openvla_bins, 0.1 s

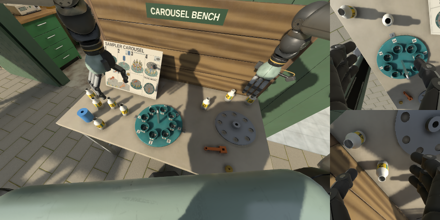R 478 -118 597, -1 58 82, -72 57 -41, 90, tips 0 -58 145, 23 50 146, 0 50 146, -23 50 146. L -220 -100 465, 0 58 81, 71 -57 41, 98, tips 0 60 146, 23 -56 147, 0 -56 147, -23 -56 147. Base. Camera 586, 0 -58 -81

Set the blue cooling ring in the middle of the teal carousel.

131 128 131 128 131 132 147 128 130 127 128 125 128 128 125 128 128 125 128 112 133 136 127 114 111 166 128 126 128 128 130 128 128 131 128 128 131 128 128 128 128
